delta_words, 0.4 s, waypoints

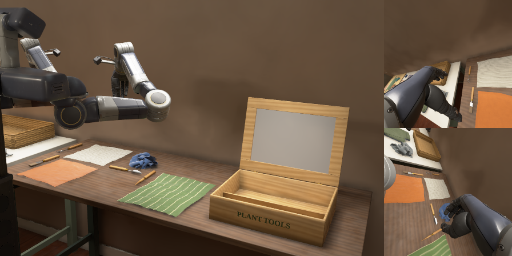R -317 316 1700, 0 100 -1, -32 1 95, 21, tips 15 29 124, 21 65 125, 4 65 125, -13 65 121, -27 67 109. L -695 290 1882, -2 99 13, 14 13 -98, 96, tips 15 12 123, 21 -106 124, 4 -106 125, -13 -107 122, -28 -104 102. Base. Camera 1538, 1 25 97, 100 -2 0

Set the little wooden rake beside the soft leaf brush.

R right 1 near 1 tipaway 0 close 1t500499500i500501500m500499500r500501500l499500500 L right 1 tipaway 0 B491568500
